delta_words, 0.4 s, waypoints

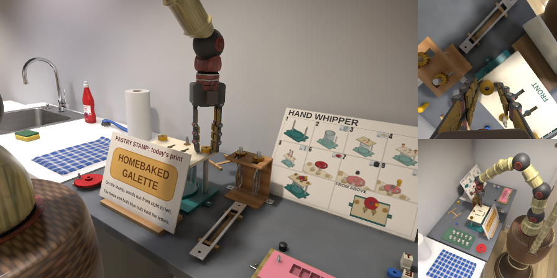R -2 271 736, 0 100 -1, -95 0 -31, 41. Base. Camera 448, 1 33 95, 100 -3 0

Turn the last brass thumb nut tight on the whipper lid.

R right 1 ccw 57 tipleft 1 B500500500
